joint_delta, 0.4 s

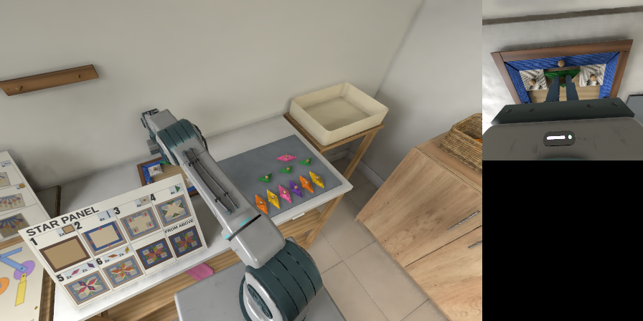R joints -14 74 -7 46 7 61 6, 746 133 50, 0 0 -100, 4 -100 0, 11. Torso joints 569. Base. Camera -6 117 798, 60 -28 -75, -43 -90 0

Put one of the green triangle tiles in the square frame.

R502523501478500498499489 B500500500
